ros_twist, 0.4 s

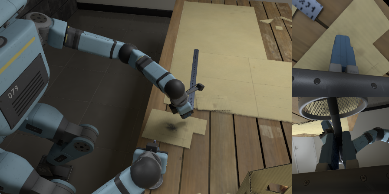R 649 -160 145, 0 77 -64, -100 0 0, 11. L 744 124 47, 34 19 -92, 49 -87 0, 0. Camera 710 -612 823, -14 71 -69, 98 19 0

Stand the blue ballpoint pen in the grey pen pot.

right_twist: {linear: {x: 0.001, y: -0.013, z: -0.084}, angular: {x: 0.00, y: 0.00, z: 0.00}}
right_gripper: {position: 0.001}
left_twist: {linear: {x: 0.018, y: 0.101, z: 0.018}, angular: {x: 0.00, y: 0.00, z: 0.64}}
left_gripper: {position: 0.000}
